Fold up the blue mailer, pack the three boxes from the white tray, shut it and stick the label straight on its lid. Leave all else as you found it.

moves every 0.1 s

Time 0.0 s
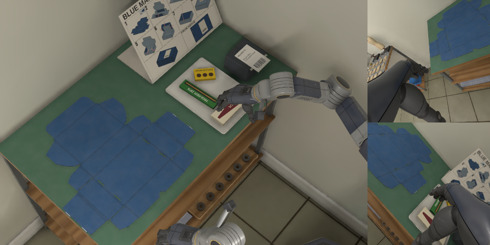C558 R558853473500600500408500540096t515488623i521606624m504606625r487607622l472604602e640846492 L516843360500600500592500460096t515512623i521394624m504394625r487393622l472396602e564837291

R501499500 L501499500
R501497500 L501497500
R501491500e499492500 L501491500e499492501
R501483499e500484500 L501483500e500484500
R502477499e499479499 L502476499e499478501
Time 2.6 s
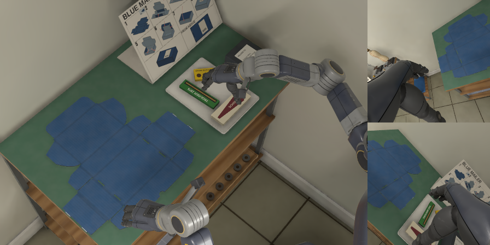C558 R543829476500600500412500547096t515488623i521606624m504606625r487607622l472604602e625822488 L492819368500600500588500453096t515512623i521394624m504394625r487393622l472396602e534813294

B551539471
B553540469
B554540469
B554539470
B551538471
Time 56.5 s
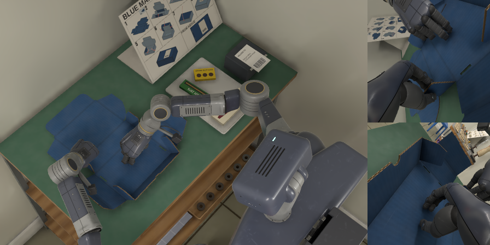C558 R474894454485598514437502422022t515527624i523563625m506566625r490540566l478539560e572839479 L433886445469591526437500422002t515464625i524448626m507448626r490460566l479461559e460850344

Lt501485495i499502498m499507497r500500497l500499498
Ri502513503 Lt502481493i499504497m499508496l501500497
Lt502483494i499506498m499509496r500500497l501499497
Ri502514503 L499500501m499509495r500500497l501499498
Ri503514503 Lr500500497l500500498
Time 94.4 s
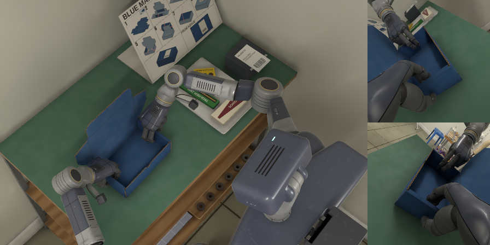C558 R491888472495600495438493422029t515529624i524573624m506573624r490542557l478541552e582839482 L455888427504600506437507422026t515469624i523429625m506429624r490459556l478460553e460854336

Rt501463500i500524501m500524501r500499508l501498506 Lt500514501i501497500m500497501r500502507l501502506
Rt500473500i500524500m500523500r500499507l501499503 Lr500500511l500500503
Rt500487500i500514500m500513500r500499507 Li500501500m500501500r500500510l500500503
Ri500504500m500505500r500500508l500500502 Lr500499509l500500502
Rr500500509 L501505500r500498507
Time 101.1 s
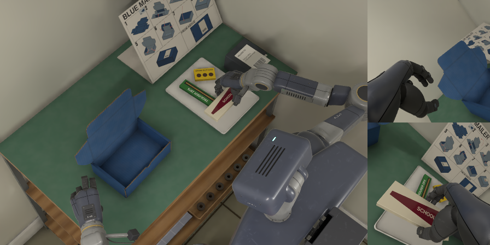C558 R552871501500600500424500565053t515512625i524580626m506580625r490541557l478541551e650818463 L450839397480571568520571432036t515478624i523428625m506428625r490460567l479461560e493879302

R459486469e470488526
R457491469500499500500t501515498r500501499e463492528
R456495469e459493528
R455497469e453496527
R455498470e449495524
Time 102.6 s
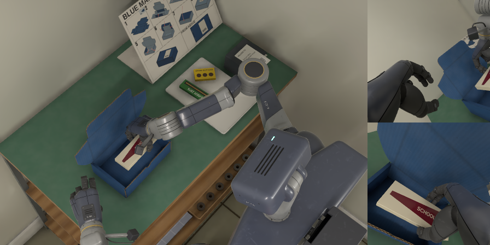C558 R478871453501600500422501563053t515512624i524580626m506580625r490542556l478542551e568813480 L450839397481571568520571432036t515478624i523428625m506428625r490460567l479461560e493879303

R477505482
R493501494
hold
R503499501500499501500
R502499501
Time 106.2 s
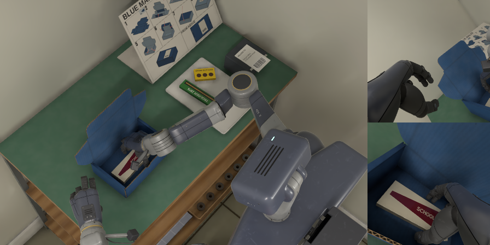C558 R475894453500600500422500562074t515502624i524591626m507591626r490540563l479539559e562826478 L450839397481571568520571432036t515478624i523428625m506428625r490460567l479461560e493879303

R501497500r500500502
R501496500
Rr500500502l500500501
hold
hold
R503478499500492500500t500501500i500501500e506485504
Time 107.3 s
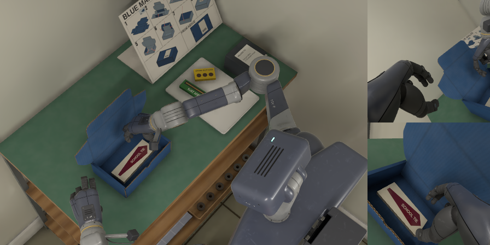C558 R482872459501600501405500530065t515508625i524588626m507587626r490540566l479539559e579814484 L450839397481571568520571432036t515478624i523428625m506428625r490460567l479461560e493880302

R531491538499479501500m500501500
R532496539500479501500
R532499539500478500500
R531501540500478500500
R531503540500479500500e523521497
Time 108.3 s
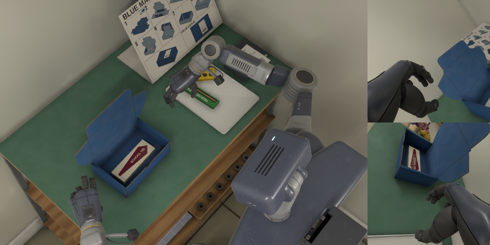C558 R516873502500600500412499453068t515505625i524588626m507588626r490540566l479539559e607829484 L450839397481571568520571432036t515478624i523428625m506428625r490460567l479461560e493879302

R529510539501479499500e480499502
R529513537501478500500e475496502
R525520532501478500500e467498501
R519524526501480500500
R511517514501488499500
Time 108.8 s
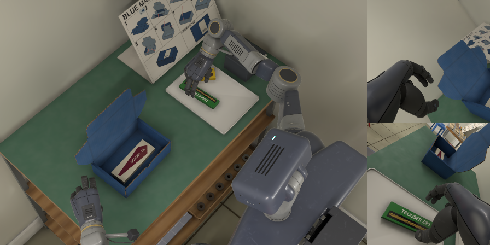C558 R530882520499600499437499422068t515505625i524588626m507588626r490540566l479539559e592829485 L450839397480571568520571432036t515478624i523428625m506428625r490460567l479461560e493879302

R504506503
hold
hold
hold
hold
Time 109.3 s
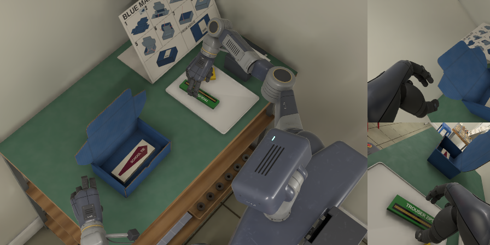C558 R531883521500600500439500420068t515505625i524588626m507588626r490540566l479539559e590829485 L450839397480571568520571432036t515478624i523428625m506428625r490460567l479461560e493879302

hold
R499499499
hold
hold
R501500499
hold
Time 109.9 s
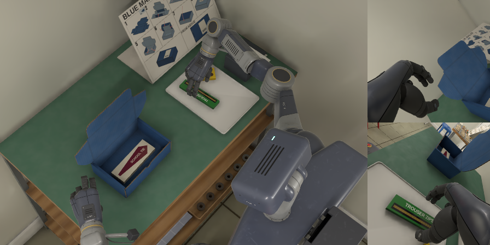C558 R531884521500600500439500420068t515505625i524588626m507588626r490540566l479539559e590829485 L450839397481571568520571432036t515478624i523428625m506428625r490460567l479461560e493879302

R501508498t500504500i500496500m500495500
R500521496
R499526496t500504500m500495500
R500520498t500504500i500496500m500495500
R501510499t500504500i500496500m500495500
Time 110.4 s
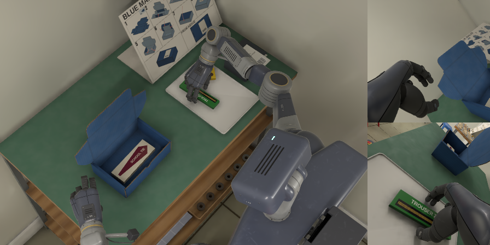C558 R531894521500600500439500420056t515511625i524583626m506581626r490540566l479539559e589834484 L450839397481571568520571432036t515478624i523428625m506428625r490460567l479461560e493879302

Rt500504500i500496500m500495500
Rt500504500i500495500m500495500
Rt500504500i500495500m500495500
Rt500504500i500495500m500495500
Rt500504500i500494500m500495500
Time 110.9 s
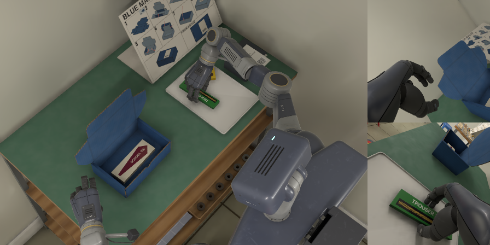C558 R531894520500600500439500420043t515516625i524575626m506574625r490540566l479539559e589834484 L450839397481571568520571432036t515478624i523428625m506428625r490460567l479461560e493879302

Rt500504500i500494500m500495500
Rt500505500i500494500m500495500
R500500499t500505500i500494500m500498500
Rt500501500i500498500
Rt500507499i499496499m500497499r500500499
Rt500512498i499494498m500494498r500500497l500500498
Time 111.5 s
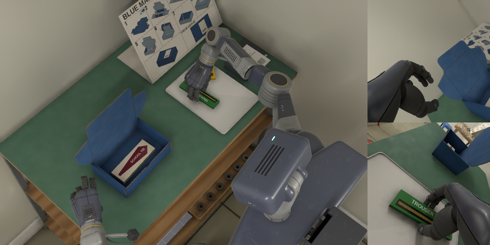C558 R531894520500600500439500420037t515518625i524570626m507570626r490540566l479539559e588834484 L450839397481571568520571432036t515478624i523428625m506428625r490460567l479461560e493879303

Rt501516497i499492498m499492498
Rm499493498r500500497l500500497
Rt501517497i499492499m500492498r500500497
Ri499492498l501500498
Rr500500497l501501498
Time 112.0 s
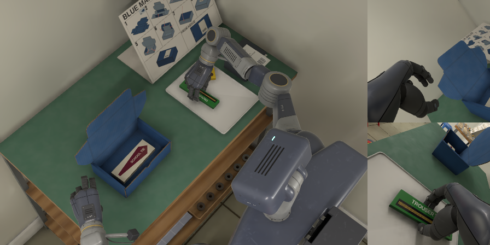C558 R531894521500600500439500420035t515519625i524569626m507569626r490540561l479539555e588834484 L450839397481571568520571432036t515478624i523428625m506428625r490460567l479461560e493879303

R501495499
R501485499r500500497l500500498
R500473495500505500500
R499462488500513500500r499501497l500500498e534489503
R496458481500519500500e542488501
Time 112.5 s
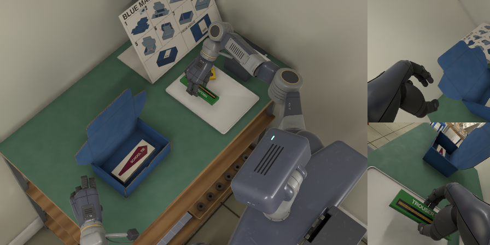C558 R530881518501600501430501429035t515519625i524569625m507569626r490541557l479540552e596831485 L450839397481571568520571432036t515478624i523428625m506428625r490460567l479461560e493879302

R490461472500522500500e539493498
R483469464500523501500r500501499l500501499e533495497
R477479459499524501500e524496497
R473487456499524500500e517495497
R472492456499523500500r500502499l500501499e508492499
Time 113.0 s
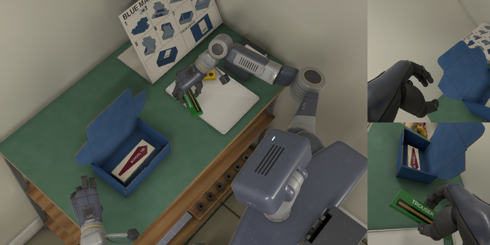C558 R518869497501600501406501465035t515519625i524569625m507569626r490542556l478541551e613827483 L450839397481571568520571432036t515478624i523428625m506428625r490460567l479461560e493879302

R472495456500523501500e500488501
R471498456500524500500e492481503
R470499456499524500500e483477505
R470499457499524501500e472474504
R469500458500524501500
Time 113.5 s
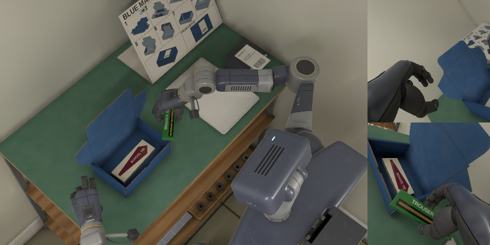C558 R501868475501600500400501509035t515519625i524569625m507569626r490543555l478542550e607816485 L450839397481571568520571432036t515478624i523428625m506428625r490460567l479461560e493880302

R467501459500524500500
R465503461499524500500
R464505464500524500500
R462506466500524501500e434496486
R460507468500524501500e433498479
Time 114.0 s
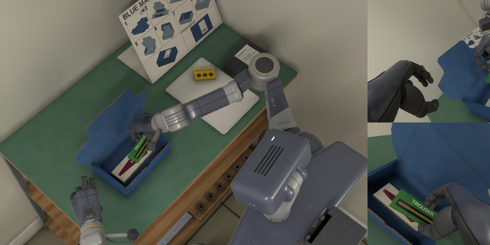C558 R481871455500600500414500551035t515519625i524569625m507569626r490543555l478542550e575810482 L450839397480571568520571432036t515478624i523428625m506428625r490460567l479461560e493879302

R467507474500520500500
R483504486500511500500
hold
R502499501
hold
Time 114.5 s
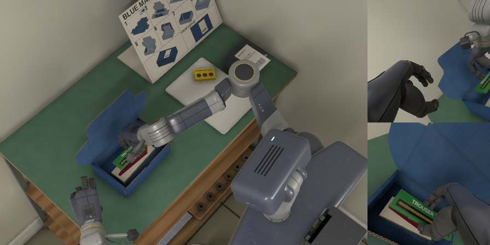C558 R474872450500600500422500563035t515519625i524569625m507569626r490543555l478542550e560810477 L450839397481571568520571432036t515478624i523428625m506428625r490460567l479461560e493879302

R500505500
R498517501
R497528502
R497532502e493516497
R498530502e494513497
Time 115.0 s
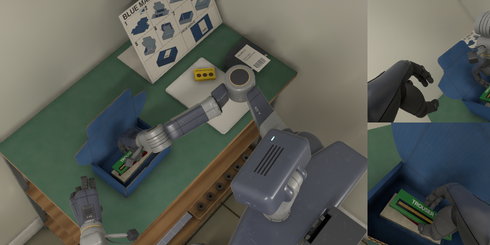C558 R472885451501600500422501562035t515519625i524569625m507569626r490543555l478542550e558816476 L450839397481571568520571432036t515478624i523428625m506428625r490460567l479461560e493879302

R499522500
R500514500
R501506500
hold
R502501500
hold
Rt500510498i500496499m499496498
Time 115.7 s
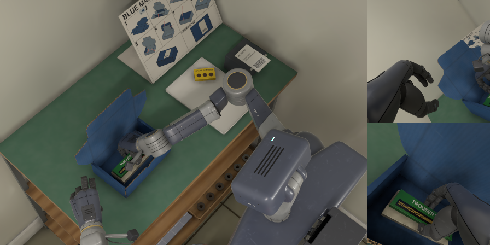C558 R471890451500600500422500562035t515519625i524569625m506569625r490543555l478542550e558820476 L450839397481571568520571432036t515478624i523428625m506428625r490460567l479461560e493880302

Rt500502500i500499500m500499500
Rt500499500i500501500m500501500
Rt500497500i500502500m500502500
Rt500497500i500504500m500504500
Rt500494500i500508500m500509500r500499501l500499501
Rt500490500i500511500m500512500r500499502l501497503
Rt499490500m500509500r500498506l500499504
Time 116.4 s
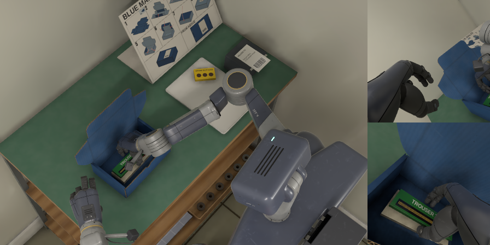C558 R471890451500600500422501562055t515511625i524580626m507580625r490542557l478540552e558820476 L450839397481571568520571432036t515478624i523428625m506428625r490460567l479461560e493880302

Rt499492499m500504500r500499504l501498504
Rt500499499r500497504l501499505
Rt500503500r500498504
Rt500505500l500500503
R501498500
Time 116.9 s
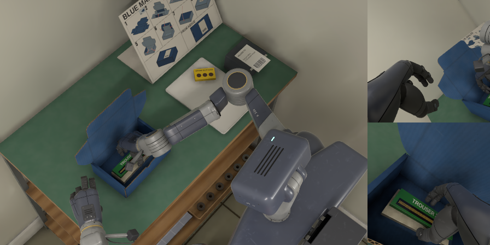C558 R472890451500600500422500562057t515510624i524582625m507582625r490539564l479539558e558820476 L450839397481571568520571432036t515478624i523428625m506428625r490460567l479461560e493880302

R501496500t500502500r500501501l500500501
R501495500r500501501l500500501
Rr500501501
Rr500501501
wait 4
R502499500
hold
hold
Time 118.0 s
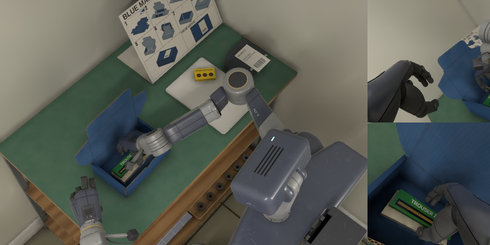C558 R472889451500600500422500562056t515511624i524582625m507582625r490541566l478539560e558819476 L450839397481571568520571432036t515478624i523428625m506428625r490460567l479461560e493880302

R504476500500496500500t500498500i500503500m500502500
R508455502500492500500t500489500i500511500m500511500e516475508
R518455513500491500500t500481500i500519500m500519500e528473512
R527466525500490500500t500483500i499517500m500521500e542480516
R533479535500490500500t500487498e551491517
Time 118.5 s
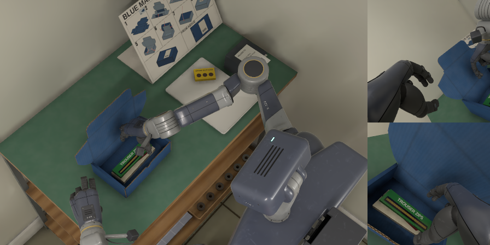C558 R479872456500600500414500552092t515494624i524601626m507600626r490541566l478539560e570809481 L450839397481571568520571432036t515478624i523428625m506428625r490460567l479461560e493880302

R535489540500491500500i500505499e555499515
R536496542499491500500e554502510
R535499543499490500500e553505506
R533500544500490500500e547507502
R531502545500491500500e541510499
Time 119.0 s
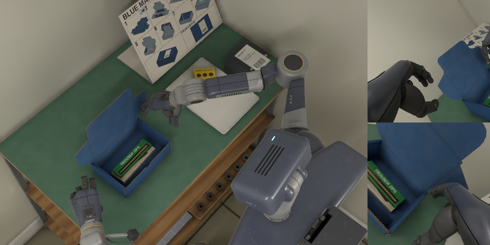C558 R498869479500600500406500535096t515488623i524606624m507607625r490541566l478539560e599810485 L450839397481571568520571432036t515478624i523428625m506428625r490460567l479461560e493880302

R530503546500491500500e535516498
R529503546500490500500e530520497
R529504546501490500500e523520497
R528506547501490500500e515520497
R526505547500490500500e510518497
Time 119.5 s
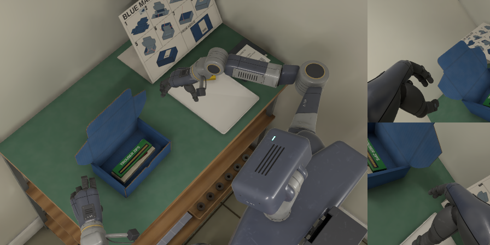C558 R513872505500600500402500518096t515488623i524606624m507607625r490541566l478539560e615820483 L450839397480571568520571432036t515478624i523428625m506428625r490460567l479461560e493880302

R526506547500490500500e501518499
R526507547501490500500e496515500
R526507547501490500500e490512501
R525507548501490500500e480508504
R524510546501491500500e474504505
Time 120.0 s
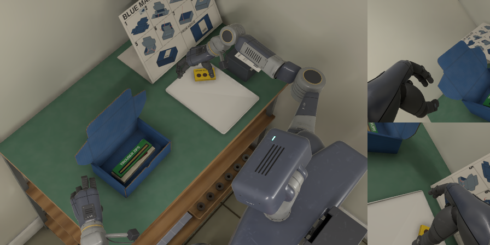C558 R526875528500600499400500502096t515488623i524606624m507607625r490541566l478539560e612827484 L450839397480571568520571432036t515478624i523428625m506428625r490460567l479461560e493879302

R520516539501491500500
R517521531501492499500
R512517520501494499500
R506507508
hold
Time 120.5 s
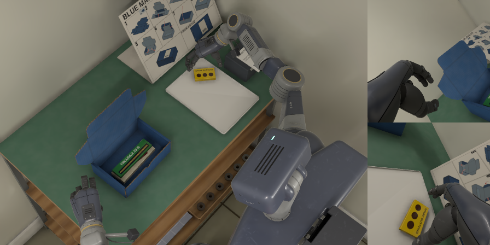C558 R535884545500600500401500488096t515488623i524606624m507607625r490541566l478539560e597829485 L450839397481571568520571432036t515478624i523428625m506428625r490460567l479461560e493879302

hold
hold
hold
hold
R499499498
hold
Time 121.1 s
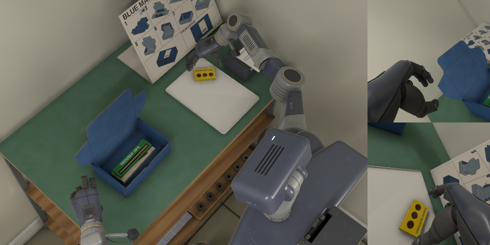C558 R535884545500600500401500488096t515488623i524606624m507607625r490541566l478539560e598829485 L450839397481571568520571432036t515478624i523428625m506428625r490460567l479461560e493879302

hold
hold
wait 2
R500514498t500504501i500497501m500498500
R499528497t500511502i500491501m500495500
R499526498
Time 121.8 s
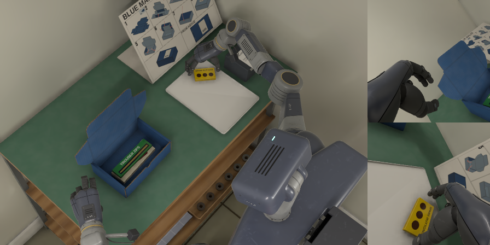C558 R535890545500600500401500488096t515492624i524602625m507604625r490541566l478539560e596832485 L450839397481571568520571432036t515478624i523428625m506428625r490460567l479461560e493879302

R500514499t500508501i500494500m500495500
R500505499t500505500i500495500m500495500
Ri500494500m500495500
Rt500504500i500494500m500495500
Rt500499500i500499500m500495500
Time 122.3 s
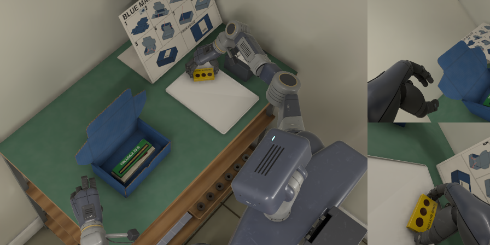C558 R534894545500600500401500488079t515500624i524592625m507597625r490541566l478539560e595834484 L450839397480571568520571432036t515478624i523428625m506428625r490460567l479461560e493879302

Ri500501500m500495500
Rm500495500
Rm500495500
Rm500495500
Rt500503500i500497500m500499500
Rt500510501i500495501m500497500r500500499l500500499
Rt500516501i499492501m500495500r500500497l501500497
Rt500516501m500493500
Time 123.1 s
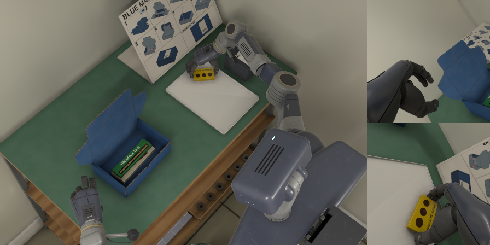C558 R534894545500600500401500488076t515501625i524592626m507592625r491541564l479539558e595834484 L450839397481571568520571432036t515478624i523428625m506428625r490460567l479461560e493879302

Ri499492500r499500497l501501497
Rm500492499r499500497l501501497
Rt501514500
Rr500500497l500500498
R501498499
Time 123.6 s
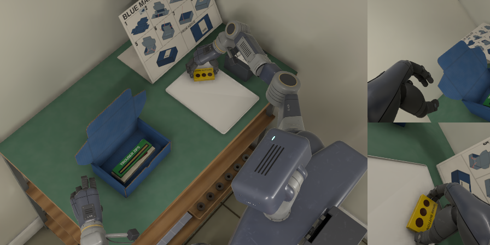C558 R534894545500600500401500488075t515501624i524591625m507591625r490540560l479540554e595834484 L450839397481571568520571432036t515478624i523428625m506428625r490460567l479461560e493879302

R501490499m500493500r500501497l500500498
R502479497500499500500
R506467487500496500500e522488501
R510460475500493500500r500501498l500501499e534485501
R507461466500491500500e534487498
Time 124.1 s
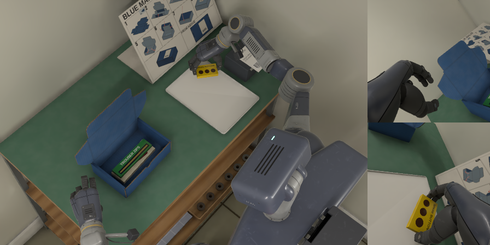C558 R537879538501600501402501481075t515501624i524591625m507591625r490542557l478540552e605829484 L450839397481571568520571432036t515478624i523428625m506428625r490460567l479461560e493880302

R499467460500491501500e526491498
R489476456499490500500r500501499l500501499e516495497
R481483455499490500500e506497499
R477489454499491500500e501499500
R475493454499491500500e496499501
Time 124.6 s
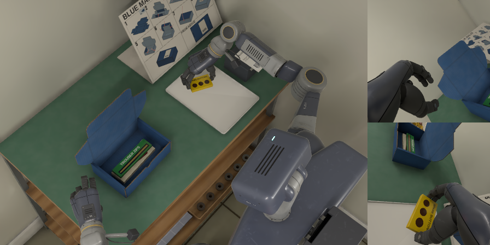C558 R528869514500600500407501464075t515501624i524591625m507591625r490543556l478542551e614826483 L450839397481571568520571432036t515478624i523428625m506428625r490460567l479461560e493879302

R473495454500491500500e491500502
R473496454500491500500e489501502
R472498455500491501500e485500503
R471499456499490501500e481499503
R471499456499490500500e476500503
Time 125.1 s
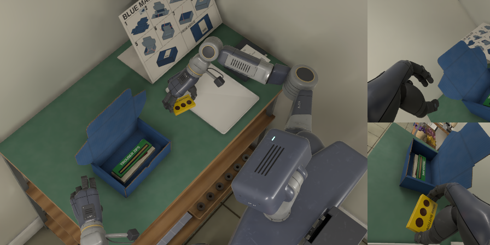C558 R512868490500600500415500447075t515501624i524591625m507591625r490543556l478542551e607826485 L450839397481571568520571432036t515478624i523428625m506428625r490460567l479461560e493879302

R471499456500491500500e475501502
R471500457500491500500e471499502
R470500457500491500500e468500500
R469501458500491501500e465500499 Le500499500
R467502460500491501500e462498497
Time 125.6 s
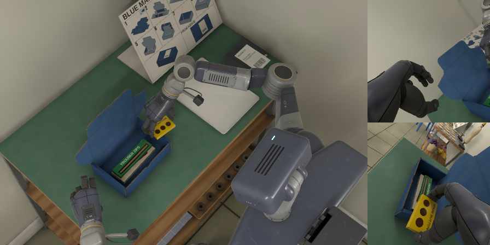C558 R495869467500600500425501434075t515501624i524591625m507591625r490543556l478542551e591825485 L450839397481571568520571432036t515478624i523428625m506428625r490460567l479461560e493879302

R465504462500491500500e457503493
R463504464500491500500e455501490
R462508467500491501500e452502486
R463509472500491501500e455504483
R477505482
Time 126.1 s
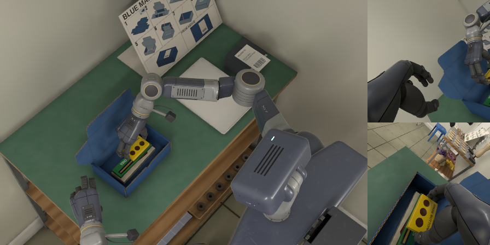C558 R474872450501600500437501422075t515501624i524591625m507591625r490543556l478542551e566826479 L450839397481571568520571432036t515478624i523428625m506428625r490460567l479461560e493879302

hold
R502499500500500501500
hold
R501503501
R498521502
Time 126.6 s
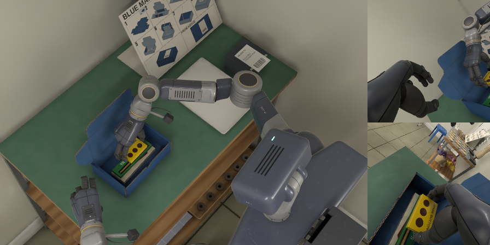C558 R473874450500600500438500422075t515501624i524591625m507591625r490543556l478542551e564827478 L450839397481571568520571432036t515478624i523428625m506428625r490460567l479461560e493879302

R496538502500499500500
R497535502e494518494
R499521501e497507497
R501508500e499503499
R502502499
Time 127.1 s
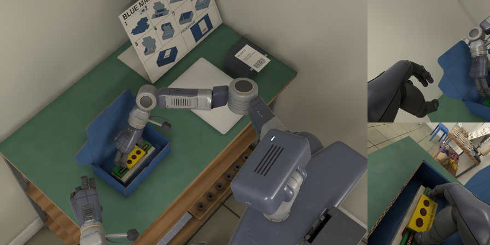C558 R472887451500600500438500421075t515501624i524591625m506591625r490543556l478542551e562834477 L450839397481571568520571432036t515478624i523428625m506428625r490460567l479461560e493879302

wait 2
Rt500511501i500495501m500495500
Rt500504500i500498500m500498500
Rt500499500i500501500m500501500
Rt500498500i500502500m500502500
Rt500497500i500503500m500504500
Rt500497500i500504500m500505500
Rt500493500i500508500m500511500r500500503l500499504
Rt500495500m500512500r500499503l500499503
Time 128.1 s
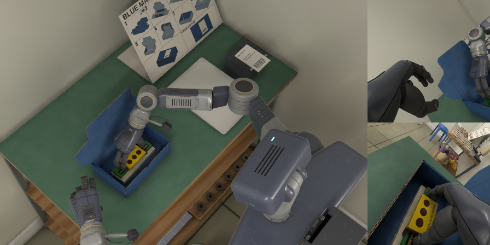C558 R472887451499600500438500421092t515493624i524599626m506599625r490542557l478541553e563834477 L450839397481571568520571432036t515478624i523428625m506428625r490460567l479461560e493879302

Ri500505500m500511500r500498507l501498506
Rm500507500r500499504l501499503
Rl500500503
Rm500501501r500500502l500500502
Rt500501501i500501500r500499504l501499503
R501498500t501506502i500499501m500496501r500499503l501499501
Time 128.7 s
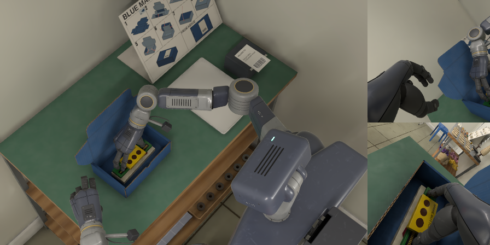C558 R472887451500600500438500421096t515492624i524602625m506607625r490541564l478539558e563834477 L450839397481571568520571432036t515478624i523428625m506428625r490460567l479461560e493879302

R501496500t501511502i500496501m500493501r500500498l501500498
Rt500513503i500495502m500492501
Rt500508501m500495500l501500497
Rt500491498i500503499m500501499r500500502l500500502
Rt500486497m500503499l500500502
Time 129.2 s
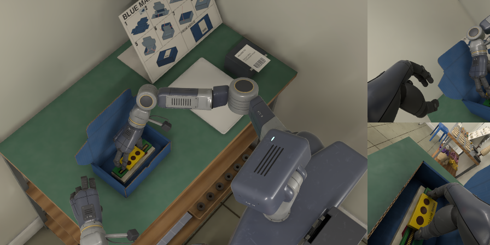C558 R472886451500600500438500421082t515502626i524598627m506599626r490540563l479539556e563833477 L450839397481571568520571432036t515478624i523428625m506428625r490460567l479461560e493879302

Rt500487497i500505498l500500502
Rt500496499i500504499r500500502l500500502
Ri500503499
R502499500
hold
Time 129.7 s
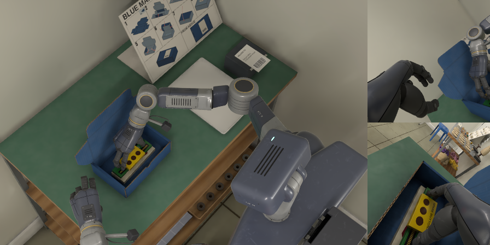C558 R472886451500600500438500421096t515491624i524601626m506602625r490540566l479539560e563833477 L450839397481571568520571432036t515478624i523428625m506428625r490460567l479461560e493879302

hold
hold
R507478499502503503500
R514458499505507507500e525479515
R525456507506508508500e538477518
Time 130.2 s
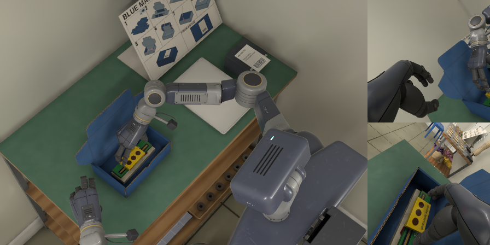C558 R476875451494600505433500425096t515491624i524602625m506602625r490540566l479539560e568829480 L450839397481571568520571432036t515478624i523428625m506428625r490460567l479461560e493879302

R534467517506508508500e545484516
R539479526505508508500e553492513
R540487531505508508500e555498508
R538491535505508508500e554502503
R534492538506508508500e551503499
